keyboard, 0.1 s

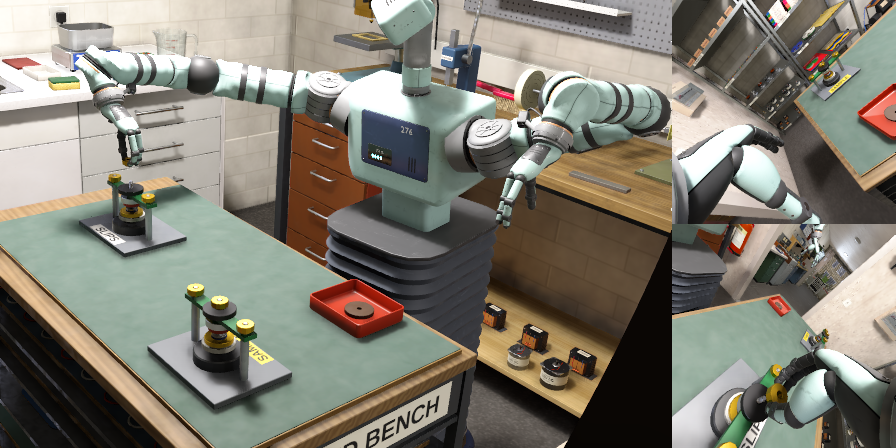R -395 586 1628, 0 100 0, 67 0 -74, 20, tips 12 24 104, 20 56 105, 6 57 105. L 333 485 1225, 0 100 0, 65 0 76, 81, tips 13 10 103, 18 -89 104, 3 -90 105. Camera 767, 3 40 92, 100 -7 0

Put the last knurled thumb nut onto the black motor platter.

R> d1 f2 s3 q2 x15
